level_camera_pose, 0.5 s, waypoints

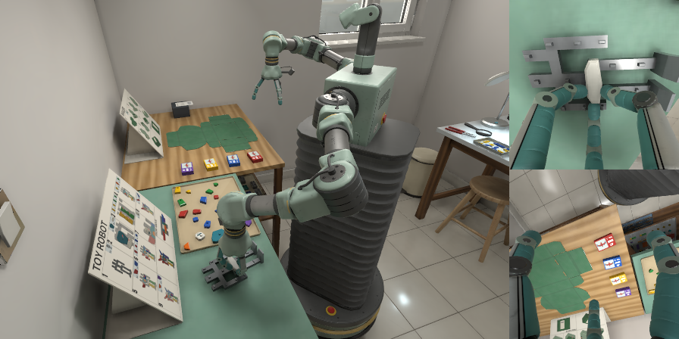R 73 438 1330, 0 100 0, -55 0 -83, 142, tips 0 -82 147, 71 41 147, -71 41 147. L -66 717 582, -3 100 3, 51 -1 86, 20, tips 0 18 146, 16 -9 147, -15 -9 147. Base. Camera 748, -1 54 84, 100 1 0
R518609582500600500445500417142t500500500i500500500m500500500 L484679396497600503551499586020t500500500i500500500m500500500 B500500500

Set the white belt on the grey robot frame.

R518609583500600500445500417142 L484680396497600503551499586005t500495498i495504497m504502499 B500500499
